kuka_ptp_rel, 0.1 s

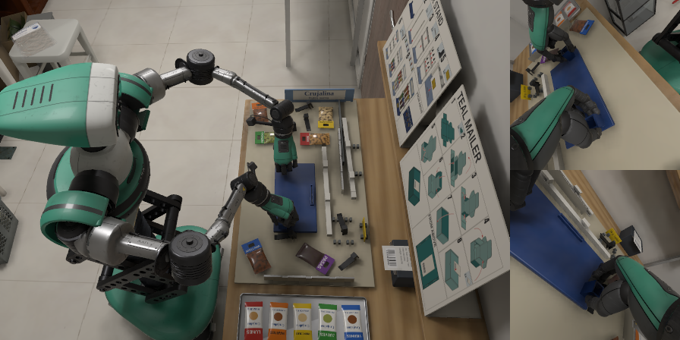R joints 102 19 -115 99 50 -73 86, 529 -22 845, 2 -21 -98, 100 6 0, 20, tips 15 30 124, 23 65 125, 6 64 126, -10 42 57, -22 41 51. L joints 77 51 -77 89 95 -71 -53, 517 205 848, 0 25 -97, -7 97 25, 22, tips 8 -29 123, 19 -65 125, 4 -66 127, -12 -58 122, -28 -60 109. Torso joints 240. Base. Camera 575 -679 2079, -10 57 -82, 100 6 -7

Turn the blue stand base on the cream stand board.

R: PTP_REL {A1 0.06, A2 0.24, A3 -0.10, A4 0.45, A5 -0.41, A6 0.81, A7 -0.89}
R: GRIP(5.2)
L: PTP_REL {A1 -0.40, A2 1.42, A3 0.07, A4 2.03, A5 -0.24, A6 0.50, A7 2.11}
L: GRIP(1.0)
